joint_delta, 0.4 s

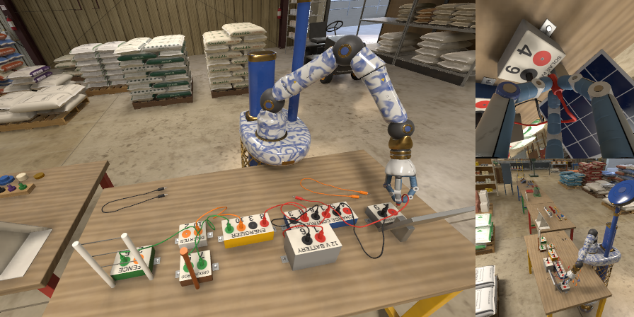R joints -56 45 -13 97 -35 25 67, 517 351 107, 49 -4 -87, 86 20 47, 10, tips 0 -12 145, 12 6 145, -12 6 145. Torso joints 578. Base. Camera 963 -264 714, -80 8 -60, 14 99 -6

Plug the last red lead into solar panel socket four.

R492520489498496484515490t501503498i484495492m515496492 B500500500
